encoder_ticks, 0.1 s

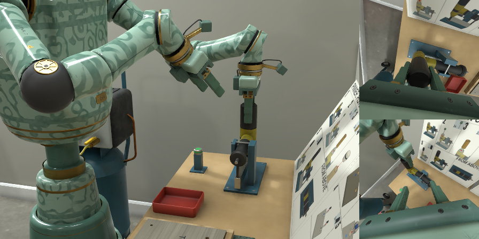R joints 59 37 -62 118 76 -80 -136, 470 -46 1086, 42 51 -75, 77 -63 0, 56. L joints 53 7 -38 68 83 -133 83, 542 123 968, 0 0 -100, 3 -100 0, 46. Torso joints 429. Base. Camera 701 -1023 1337, -29 91 -31, 96 29 -3
2717,2468,1340,3396,2911,1136,505,56,2648,2132,1614,2824,2993,533,2998,46,429,0,0,2048

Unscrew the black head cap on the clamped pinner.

2718,2469,1340,3399,2912,1135,508,56,2640,2123,1634,2828,2989,506,3303,36,429,0,0,2048
